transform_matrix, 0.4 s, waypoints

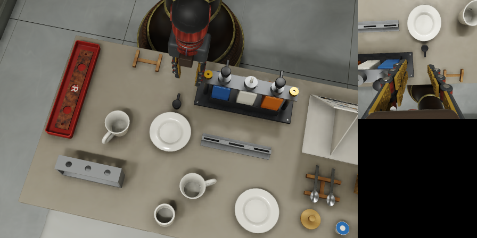R 536 323 207, 0 1 -100, 38 -93 -1, 43. Camera 965 582 1221, -29 -19 -94, -57 82 0
matrix: 0.926 0.378 -0.005 0.536 0.378 -0.926 0.008 0.323 -0.001 -0.009 -1.000 0.207; gripper: 0.043

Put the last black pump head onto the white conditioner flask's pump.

matrix: 0.925 0.379 0.003 0.561 0.379 -0.925 0.002 0.303 0.003 0.000 -1.000 0.137
